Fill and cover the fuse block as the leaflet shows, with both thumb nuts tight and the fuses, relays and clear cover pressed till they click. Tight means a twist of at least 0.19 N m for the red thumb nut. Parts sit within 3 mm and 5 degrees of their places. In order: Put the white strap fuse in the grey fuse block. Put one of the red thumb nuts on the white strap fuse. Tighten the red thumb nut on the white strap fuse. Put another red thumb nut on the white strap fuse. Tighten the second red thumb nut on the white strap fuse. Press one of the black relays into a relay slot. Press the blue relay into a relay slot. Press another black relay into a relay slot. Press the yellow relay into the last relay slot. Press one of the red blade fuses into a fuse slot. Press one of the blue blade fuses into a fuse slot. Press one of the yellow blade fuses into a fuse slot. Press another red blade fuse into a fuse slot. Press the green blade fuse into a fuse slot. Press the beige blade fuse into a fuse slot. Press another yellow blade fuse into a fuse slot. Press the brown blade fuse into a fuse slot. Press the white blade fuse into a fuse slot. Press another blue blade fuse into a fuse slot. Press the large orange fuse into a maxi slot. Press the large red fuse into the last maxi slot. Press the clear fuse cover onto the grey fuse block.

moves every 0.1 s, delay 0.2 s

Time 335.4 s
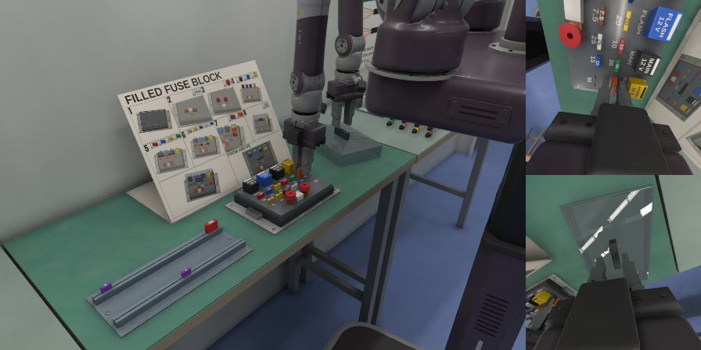C530 R558618534500600499589500545032e558491533 L524627476501600500427501568016e528499465

L468496467
L464498462
L463499460
L463501460
L462502461
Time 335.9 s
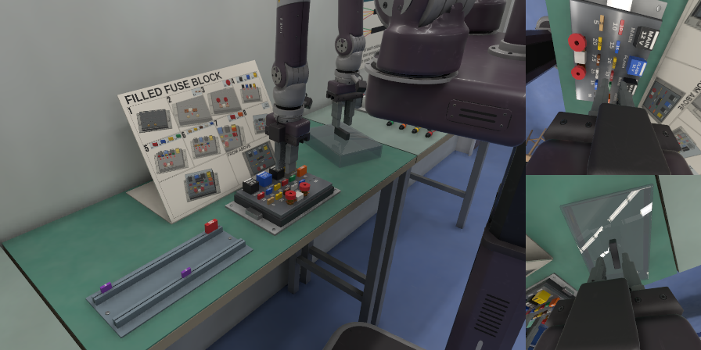C530 R558618534500600499589500545032e558491533 L513620465500600501427499568020e516493455

L462502462
L462502462499499501500
L461502461
L461503462
L462505464
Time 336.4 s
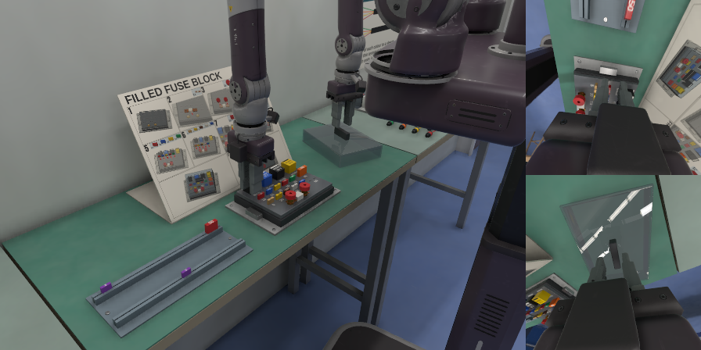C530 R558618534500600499589500545032e558491533 L491621442500600501427500568020e496494438

L468506470
L477506478
L487503488
hold
L498499500
